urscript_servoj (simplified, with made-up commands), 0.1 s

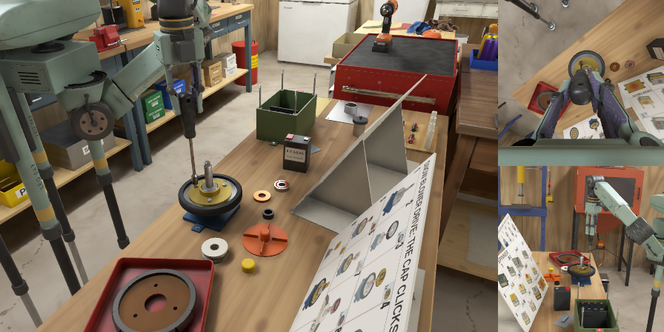R joints -42 119 55 102 51 114 152, 565 -123 284, 0 1 -100, 77 64 0, 31. Torso joints 608. Base. Camera 856 -794 570, -20 83 -53, 98 22 -2
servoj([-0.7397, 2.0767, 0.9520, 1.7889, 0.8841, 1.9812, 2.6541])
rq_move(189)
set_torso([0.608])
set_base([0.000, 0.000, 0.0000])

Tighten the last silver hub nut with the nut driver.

servoj([-0.7818, 2.1395, 0.9901, 1.7859, 0.8449, 1.9292, 2.2238])
rq_move(208)
set_base([0.000, 0.000, 0.0001])
